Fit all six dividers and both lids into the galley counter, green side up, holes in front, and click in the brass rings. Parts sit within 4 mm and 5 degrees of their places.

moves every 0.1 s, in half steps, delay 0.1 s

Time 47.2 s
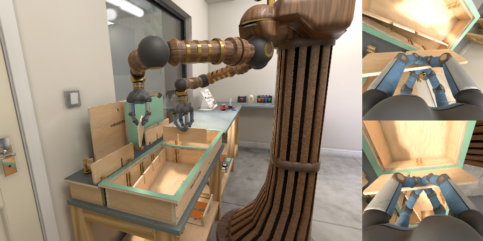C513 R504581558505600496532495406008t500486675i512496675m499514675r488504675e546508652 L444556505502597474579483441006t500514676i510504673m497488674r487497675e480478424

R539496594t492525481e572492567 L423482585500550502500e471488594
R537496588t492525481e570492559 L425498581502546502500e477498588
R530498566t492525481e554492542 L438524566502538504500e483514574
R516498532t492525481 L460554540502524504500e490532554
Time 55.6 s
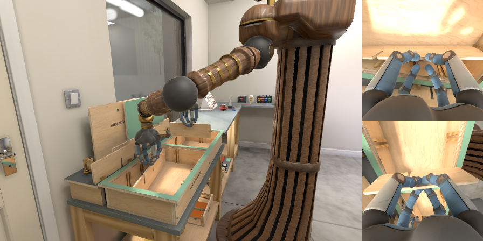C513 R513580580505600497532495406008t500486675i512496675m500513675r488503675e566506670 L456606493500600500555500417027t500524679i524500679m500477679r476500679e501512401

Rt492525481 L504540502e498518514
Rt492525482 L504530502
Rt492525482 L502514500
Rt492525481
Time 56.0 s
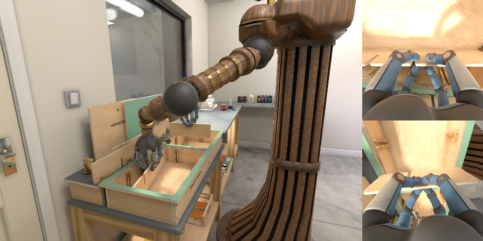C513 R513581580505600497532495406008t500486675i512496675m500513675r488503675e566506670 L456615493501600500555500417027t500524679i524500679m500477679r476500679e501516403

Rt492525481
Rt492525481 Lt500495500i495500500m500505500r504500500
Rt492525482
Rt492525482m515458459 Lt500495500i495500500m500506500r505500500
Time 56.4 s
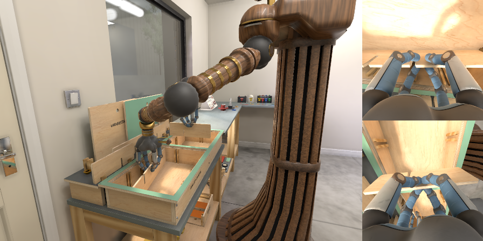C513 R513580580505600497532495406008t500486675i512496675m500513675r488503675e566506670 L456615493500600500555500417021t500520679i521500679m500480679r479500679e502516403

Rt492525481 Lt500498500i498500500m500502500r502500500
Rt492525481 Lt500489494i484500491m500517490r516500491
Rt492525481 Lt500478485i468500478m500533477r532500478
Rt492525481 Lt500473481i463499471m501538470r537501472
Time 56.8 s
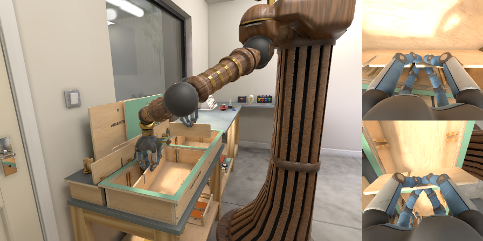C513 R513580580505600497532495406008t500486675i512496675m499513675r488503675e566506670 L456615493500600500555500417012t500516678i515502677m498485677r484498677e502516403

Rt492525481 Li469496475m504534473r533504474
Rt492525481 Lt500473481i468494474m505537470r536505471
Rt492525481 Lt500473479i467494473m505538468r536505470
Rt492525481
Rt492525481 Lt500473479i467493473r537506470
Rt492525481 L502496502
Rt492525481 L502494502
Rt492525481 Li467492474m506538468r537507470
Rt492525481 L502496502
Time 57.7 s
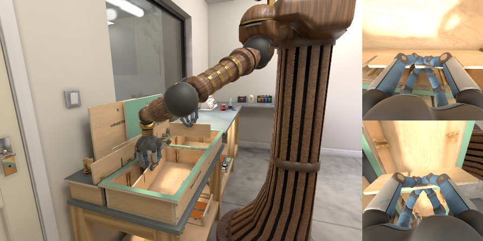C513 R513580580505600497532495406008t500486675i512496675m499513675r488503675e566506670 L456615493500600500555500417008t500514676i511504674m497487676r486497675e502516403

Rt492525481 Lt499473480i468491474r537508470
Rt492525481
Rt492525481 L502494500
Rt492525481 L502480500t499473480i468490474m507538468r537510470
Rt492525481 L502462500t499473479
Rt492525481 L502444502
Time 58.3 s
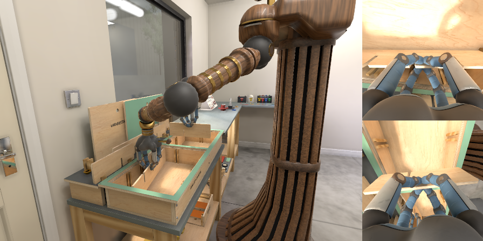C513 R513581580505600497532495406008t500486675i512496675m499513675r488503675e566506670 L456612493500600500555500417008t500514676i511503674m497487676r486497675e501514402

Rt492525481 L502434502t499472479i468489473r537511469
Rt492525481 L502422500e486458496
Rt492525481 L502414500t499472479i468488474m508539467e486452494
Rt492525481 L504412500t499472479i468487474r537512469e488456496
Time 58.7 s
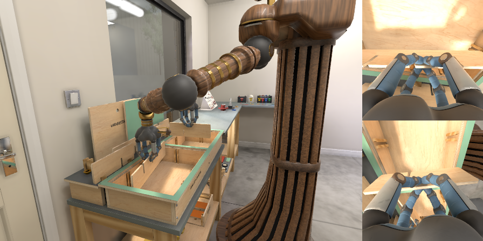C513 R513581580505600497532495406008t500486675i512496675m499513675r488503675e566506670 L456597493500600500555500417008t500514676i511503674m497487676r486497675e500506400

Rt492525481 L508418500500502500500t499472479m509539467e492460494
Rt492525481 L518440492500510500500t498472479r537513469
Rt492525481 L532466486502518500500t498472479i468486474
Rt492525481 L538482482502522498500t498472479r537514469
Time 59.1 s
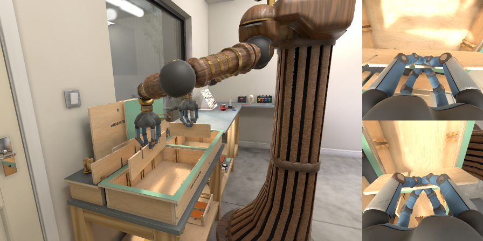C513 R513581580505600497532495406008t500486675i512496675m499513675r488503675e566506670 L459583492500600500551500414008t500514676i511503674m497487676r487497675e501499396

Rt492525481 L538490482502522498500t498472479i468485474
Rt492525481 L526496490502514498500t498472479m509539467
Rt492525481 L510498496t498472479i468484474r537515469
Rt492525481 Lt498472479
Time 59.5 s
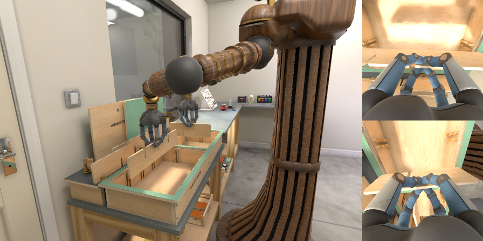C513 R513580580505600497532495406008t500486675i512496675m499513675r488503675e566506670 L465582489501600502540502408008t500514676i511503674m497487676r487497675e504498392

Rt492525481 L502496502500500500500t498472479m510539467r537516469
Rt492525481 Lt498472479i468483474
Rt492525481 Lt498472479
Rt492525481 Lt498472478i468482474r537517468
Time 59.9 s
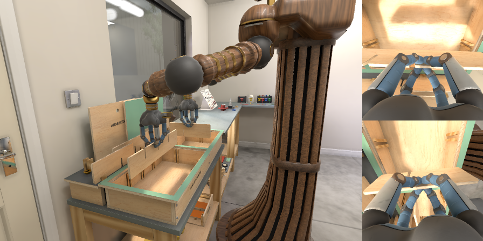C513 R513580580505600497532495406008t500486675i512496675m499513675r488503675e566506670 L465581489501600502540501408008t500514676i511503675m497487676r487497675e504498392

Rt492525481 Lt498472478
Rt492525481 Lt498472478
Rt492525481 Lt498472478i468481474m511539467r537518468
Rt492525481 Lt498472478
Rt492525481 L504498502t498472478r537519468
Rt492525481 Lt497472478i469480474
Rt492525481 Lt497472479
Rt492525481 Lt497472479i469479474m512539467r537520468
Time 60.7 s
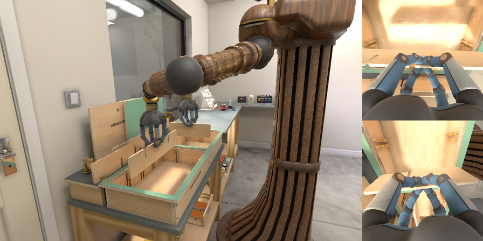C513 R513580580505600497532495406008t500486675i512496675m499513675r488503675e566506670 L465582489501600502540501408008t500514676i511503675m497487676r486497675e504498392

Rt492525481 Lt497472478
Rt492525481 L502506500502500500500t497472478
Rt492525481 L502524496504500500500t497472478i469478473m512539466r537521467
Rt492525481 L504536496504498502500t497472478e510524498
Rt492525481 L504534498t497472478e504518502
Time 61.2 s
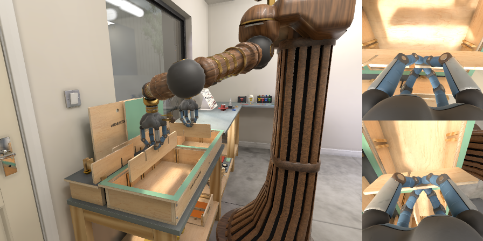C513 R513580580505600497532495406008t500486675i512496675m499513675r488503675e566506670 L465587489500600504540503409008t500514676i511503675m497487676r486497675e506502391

Rt492525481 L502528500t497472478i469477473m513539466r537522467e500516506
Rt492525481 L502526502t497472478e498516508
Rt492525481 L502526502t497472478
Rt492525481 L504524500t497472478
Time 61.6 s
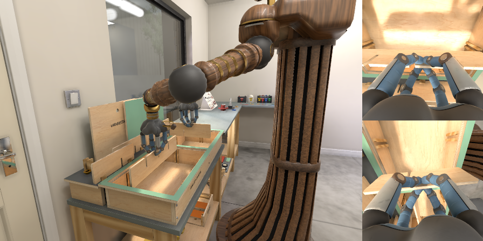C513 R513581580505600497532495406008t500486675i512496675m499513675r488503675e566506670 L465594489500600504540503409008t500514676i511503675m497487676r486497675e507505392

Rt492525481 L504518500t497471478
Rt492525481 Lt497471478m514539466
Rt492525481 Lt497471478
Rt492525481 Lt497471478
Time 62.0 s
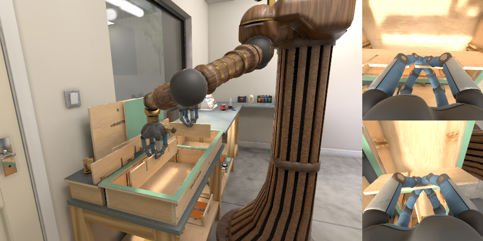C513 R513580580505600497533495406008t500486675i512496675m499513675r488503675e566506670 L465597488500600504540504409008t500514676i511503675m497487676r486497675e507506392

Rt492525481 Lt496471478
Rt492525481 Lt496471478
Rt492525481 Lt496471478
Rt492525481 Lt496471477
Rt492525481 Lt496471477
Rt492525481 L502506500t496471477m515539465
Rt492525481 L502522500t496471477
Rt492525481 L502538500t496471477
Rt492525481 L502550498t496472477
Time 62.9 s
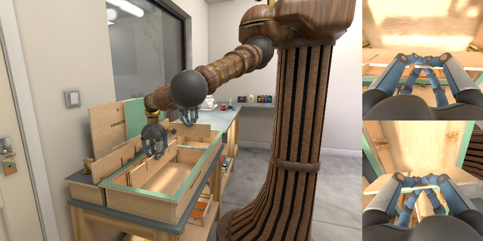C513 R513580580505600497532495406008t500486675i512496675m499513675r488503675e566506670 L465600489500600504540504409008t500513676i511503675m498486676r487497675e507509393

Rt492525481 L500556494t500474481i464497469m502539467r537503469
Rt492525481 L500568494500500500500e502530514
Rt492525481 L498558496
Rt492525481 L502532498i466496471
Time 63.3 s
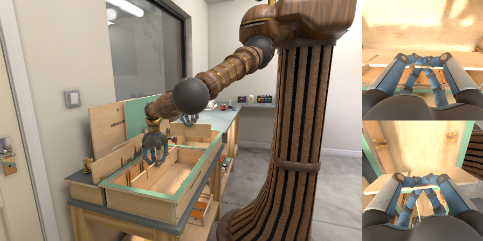C513 R513581580505600497532495406008t500486675i512496675m499513675r488503675e566506670 L465612489500600504541503409007t500513675i510503674m497486676r487496675e508515395

Rt492525481 L502522496t500485490i479498485m502524484r522503485
Rt492525481 Lt500499499i498500499m500503499r502500499
Rt492525481 Lt500501500i501500500m500499500r499500500
Rt492525481 Lt500501500i501500500m500499500r499500500
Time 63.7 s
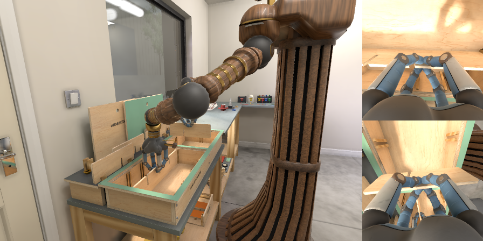C513 R513580580505600497533495406008t500486675i512496675m499513675r488503675e566506670 L465615488500600504541504409010t500515676i511504675m496485677r485496676e509516395

Rt492525481 Lt500501499i502499499m501499499r499500499
Rt492525481 Lt500502499i502499499m501499499r499500499
Rt492525481 Lt500507501i509498502m502493501r493502501
Rt492525481 Lt500510503i513497504m503490502r490504503
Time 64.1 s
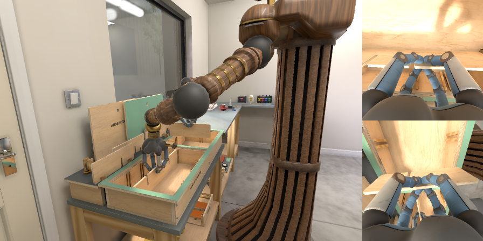C513 R513581580505600497533495406008t500486675i512496675m499513675r488503675e566506670 L465616488500600504540504409015t500518675i514504674m497483676r483496675e509516395

Rt492525481 Li512497504m503490502
Rt492525481 Li506498502m502495501
Rt492525481 Lt500501501i502499501
Rt492525481
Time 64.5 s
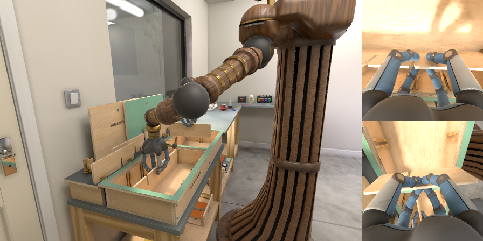C513 R513580580505600497532495406008t500486675i512496675m499513675r488503675e566506670 L465616488500600504540504409034t500527679i526500678m500473678r474500678e509516395

Rt492525481
Rt492525481
Rt493525481
R496498484t493525481 L502482500
R480498450500500498500t493525481 L502448500
R469500420t493525481 L492416498t500497500i497500501m500503501r503500501
R463500404498500498500t493525481e421510427 L470398496t500492497i491500496m500509496r509500496e478442496
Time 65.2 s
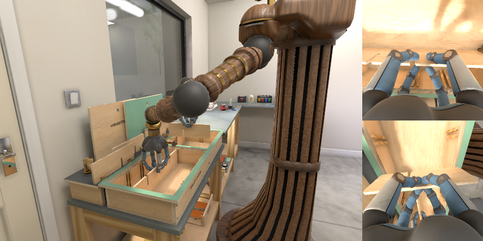C513 R510580573506600497532495406008t500486675i512496675m499513675r488503675e557507662 L465608488500600504540504409034t500527679i526500678m500473678r473500678e508511393

R459500398t493525481e421508421 L444404492t500498500i499500500m500501500r501500500e470440506
R459500398498500498500t493525481e425508415 L414424489498502500500i500500501m500500501r500500501e462450522
R461502400498500498500t493525481e431508413 L394444487e458462534
R459500400496500498500t493525481e437504412 L384454487498500500500e456468542
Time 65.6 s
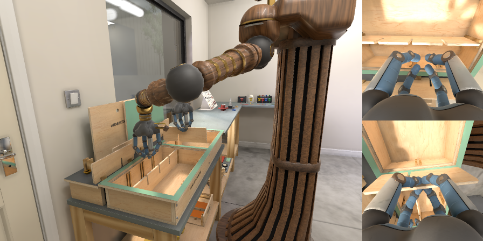C513 R502581553509600496532493406008t500486675i512496675m499513675r488503675e544509649 L453592486500600503540503408027t500523678i523500678m500477678r477500678e503502394

R459500398t493525481e443504410 L384458485496500500500e456472546
R459498398496500500500t493525481e447502406 L386458485e456474552
R465502408t493525481e457502412 L398466485498500502500e460480550
R473506428498502500500t493525481e471504430 L420482489
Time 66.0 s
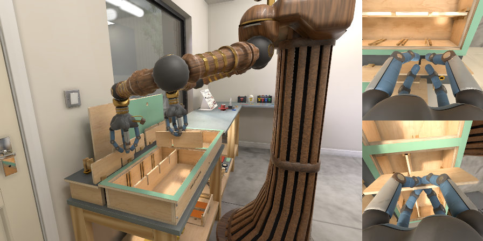C513 R493582530511599494532491406008t500486675i512496675m499513675r488503675e531509628 L427583483501600501540501408029t500524679i524500679m500476679r476500679e494495403

R484508454t493525481e482506452 L448494494498500504500
R494502482498500502500t493525481 L480496498
R500498500t493525481 L500496500
Rt493525481
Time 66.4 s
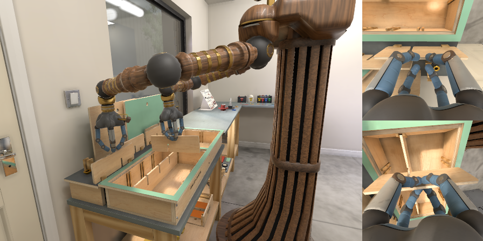C513 R488583519512599494532490406008t500486675i512496675m499513675r488503675e526510617 L414580481500600501540500408028t500524679i524500679m500476679r476500679e490493409

Rt493525481
Rt493525481
Rt493525481
Rt493525481
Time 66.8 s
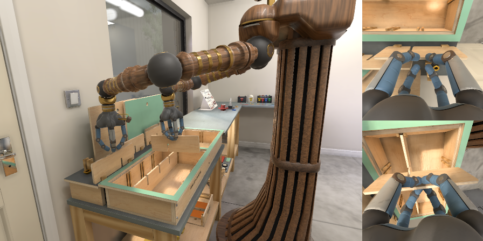C513 R488583519511599493532490406008t500486675i512496675m499513675r488503675e526510618 L414580480500600500540500408028t500524679i524500679m500476679r476500679e490493409

Rt493525481
Rt493525481
Rt493525481
R504496502t493525481 L502498502
Rt493525481
Rt493525481
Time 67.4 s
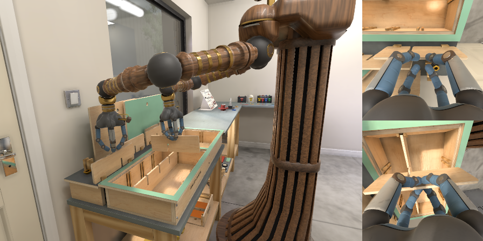C513 R489583519511599493532490406008t500486675i512496675m499513675r488503675e527510618 L414581481500600500540500408028t500524679i524500679m500476679r476500679e490493409

Rt493525481
Rt493525481
R502500502t493525481 L504500500
R504514502504500506500t493525481 L504514502
R504530502508500512500t493525481 L506532504
R504534500t493525481 L506540504
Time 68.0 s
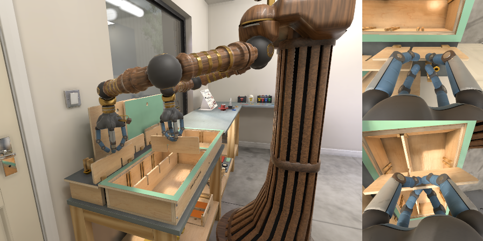C513 R489587519507600496532494406008t500486675i512496675m499513675r488503675e527511617 L415584481500600500540500408028t500524679i524500679m500476679r476500679e490496409

R504530500502500504500t493525481 L504538500t500498500i497500500m500503500r503500500
R504526502t493525481 L502522500498500500500t500495500i494500500m500506500r506500500
R504524502t493525481 Lt500495500
R502522502t493525481e500506492 Lt500495499i495500499m500505499r505500499
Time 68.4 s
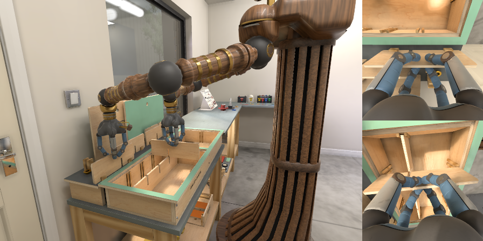C513 R489593520506600497532495405008t500486675i512496675m499513675r488503675e528514617 L414590481500600500540500408020t500520679i519500680m500480680r480500680e490499411

R502522500t493525481 Lt500493496i488500494m500512494r511500494
R504514500t493525481i464524467 Lt500485491i476500485m500524485r524500485
Rt493525481 Lt500478486i468499477m501532477r532501477
Rt493525481 Lt500478485i469497477m503532477r532503477
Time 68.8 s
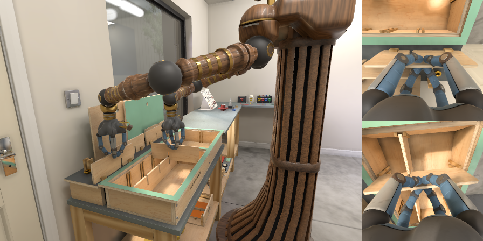C513 R489597519506600497532495405008t500486675i512496675m499513675r488503675e528515616 L415590481500600500540500408010t500515677i512504676m497486677r486497676e490499411

Rt493525481 Lt500477484i470494477m504533475r533505475
Rt493525481 Li470494477m504534474
Rt493525481 Lt500477484r534506474
Rt493525481 Li469493476m505535473
Rt493525481 Lt500476483r534507473
Rt493525481
Rt493525481
Rt493525481 Li469491476r534508473
Rt493525481 L504494500
Rt493525481
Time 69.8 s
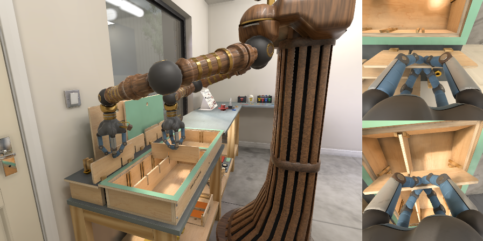C513 R489597519505600497532495405008t500486675i512496675m499513675r488503675e528515616 L415590481500600500540500408008t500514676i511504675m497486676r487497676e490499411

Rt493525481 Lt499476483i470490476m506535473r534510473
Rt493525481
Rt493525481
R502506502t493525481 L502484502
R502522502t493525481 L504456502t499476483i470489477m507535473r534511473e494480502
R504540500t493525481 L510434498500496500500e496466494
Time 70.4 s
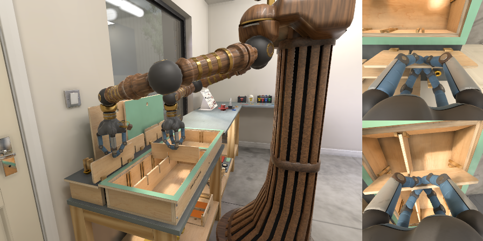C513 R489598520505600497532495405008t500486675i512496675m499513675r488503675e528516616 L415588481500600500540500408008t500514676i511504675m497486676r487497676e490496410

R504550500500500502500t493525481 L518422494500488500500t499476483i470488477r534512473e502466486
R504552502t493525481 L536436488500472500500e512476474
R504550502t493525481 L560470480500450498500t499476483i470487477m507535473r534513473e526494460
R504542502t493525481 L578498473502434498500e538512450
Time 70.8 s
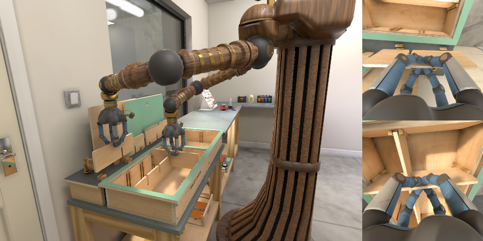C513 R489610519505600497532496405008t500486675i512496675m499513675r488503675e530522614 L420574479499600499554500416008t500514676i511504675m498486676r487497676e494491402

R502532502t493525481 L584508471502428500500t499476483i470486477m508535473r534514473e544520448
R502522502t497515491i476514483m506471478r523487484 L584510471500428500500t499476483i470485477e546522450
Rt500501499i498502499m501497499r502498499 L584508471500430498500t499476483r534515473e546526456
Rt500499500i501500500m500501500r499500500 L584508473500430498500t499476483e550528456
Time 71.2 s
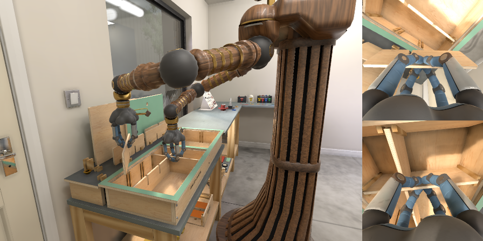C513 R489616519505600497532496405008t500486675i512496675m499513675r487503675e531524613 L436576473499600500586501449008t500514676i511503675m498486676r487497676e502493393

R502502502t500499500i502500500m501501500r499500500 L582510473500428498500t498476483i470484477e552528458
Rt500499499m501501499r499499499 L582510471500428498500t498476483m509534473r534516473e554528460
Rt500498499i502501499m501501499r498499499 L582508471500430498500t498476483e558530460
Rt500492501i511503501m501507501r491497501 L576510477500438498500t498476483i471483477r534517473e552528468
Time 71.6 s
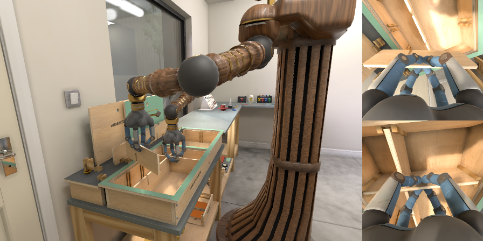C513 R489616520505600497532496405014t500483675i514495676m499516676r485504675e531524613 L456579466499600500600501508008t500514676i511503676m498486676r487497676e519501380

Rt500488503i514504503m502511503r488496503 L560512480500450498500t498476483
Rt500491503i513504503m501511503r485495504 L538512488500468498500t498476483i471482477
Rt500497502i506502502m501506502r484494505 L518506496500486500500t498476483r534518473
Rt500500501m500502501r484494505 Lt498476483
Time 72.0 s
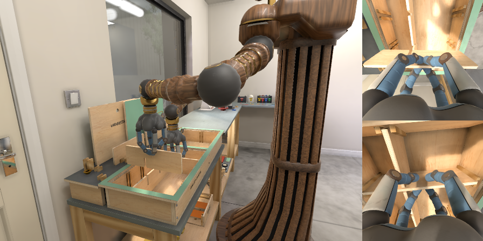C513 R490616519505600497533496406035t500472678i527499678m500527678r480503675e531524613 L467581462500600500592500539008t500514676i511503676m498486676r487497676e526505377

Rr483494506 L500498502500500498500t498476483i471481477m510534473
Rr483493506 Lt498476483
Rr482493506 Lt498476483r534519472
Rr481493506 Lt498476483i471480477r534520472
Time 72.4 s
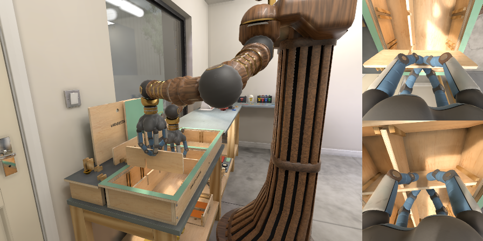C513 R490616519504600497533496406036t500473678i528500678m500528679r478502676e531524614 L467582462500600500592500539008t500514676i511503676m498486676r487497676e526505377

Rr480493506 Lt498476483
Rr480493506 Lt498476483m511534473
Rr479493506 Lt498476483i471479477r534521472
Rr479493506 Lt498476483
Rr478493506 L500500502t498475483i471478477
Rr478493506 Lt498475482
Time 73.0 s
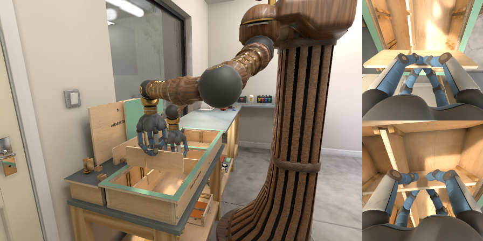C513 R490616519504600497533496406036t500472678i528500678m500528679r475501678e531524614 L467582462500600500592500539008t500514676i511503676m498486676r487498676e526505377

Rr477492505 Lt498476483
Rr477492505 L502498500t497476483m512534473
Lt497476483
Rr476492505 L502500500t497476483
Rr476492506 L500514502498498502500t497476483
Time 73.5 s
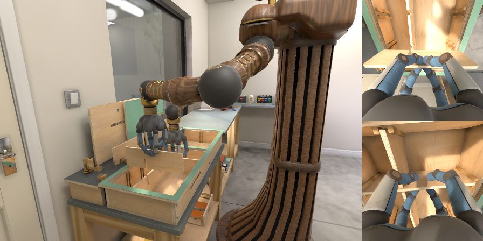C513 R490616519504600497533496406036t500472678i528500678m500528679r475500678e531524614 L467582462500600500592500539008t500514676i512503676m498486676r487497676e526506377

L500532504t497476483
Rr476492506 L500538504t497476483m513534473
L500534500t497476483
Rr476492505 L500528500t497476483r533521473
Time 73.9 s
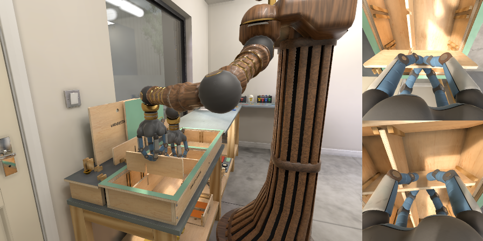C513 R491616519504600497533496406036t500472678i528500678m500528679r474500679e531524614 L466590463500600499592501540008t500514676i512503676m498486676r487497676e526510378

L502526500t497476483e500510504
L502526502t497476483e498508504
Rr475492505 L502524502t497476483
L502514500t497476482
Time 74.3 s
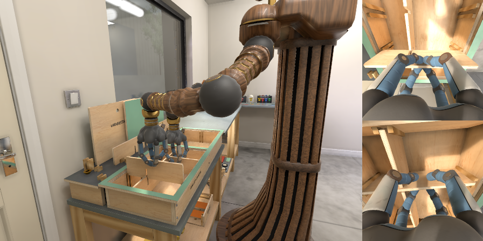C513 R491616519504600497533496406036t500472679i528500678m500528679r474500679e531524614 L466596463500600499592501540009t500514676i512503676m498486676r487497676e526512379

Lt497476482
Lt497476482m514534472
Lt497475482i470478476m514535471r534521471
Lt497475481i470478475m514536470r535521470
Lt497474481
Lt497475481
Lt497474481i469478475
L502500502t497474481
Rr474492505 L500514502t497474481m515536470
